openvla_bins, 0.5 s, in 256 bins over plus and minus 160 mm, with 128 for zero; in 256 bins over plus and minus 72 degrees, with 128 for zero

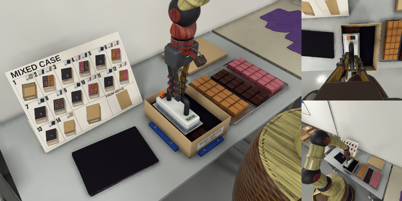R 90 -29 875, 1 73 68, 80 -42 43, 17. Base. Camera 778, -1 -72 -69

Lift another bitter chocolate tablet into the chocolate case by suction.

128 133 133 128 128 128 18 128 128 128
